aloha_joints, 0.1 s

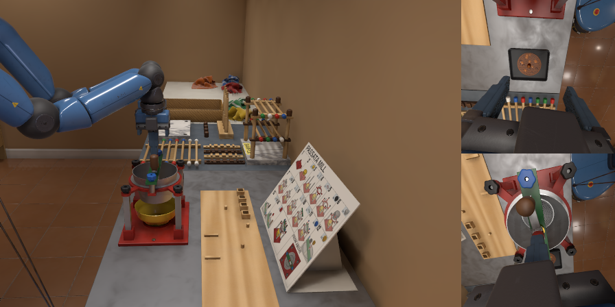R joints -32 37 72 0 -108 129, 554 86 265, 1 0 -100, -99 12 -1, 0. L joints 14 24 89 0 -113 -119, 553 335 239, 0 0 -100, -97 25 0, 93. Torso joints 825. Base. Camera 553 -976 683, 21 90 -37, 98 -21 4
[0.246, 0.422, 1.546, -0.002, -1.971, -2.073, 0.99, -0.565, 0.647, 1.249, 0.001, -1.889, 2.255, 0.00, 0.825, 0.000, 0.000, 0.000]

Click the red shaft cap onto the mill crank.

[0.246, 0.426, 1.541, -0.002, -1.970, -2.074, 0.99, -0.563, 0.645, 1.234, 0.002, -1.877, 2.254, 0.00, 0.824, 0.000, 0.000, 0.000]
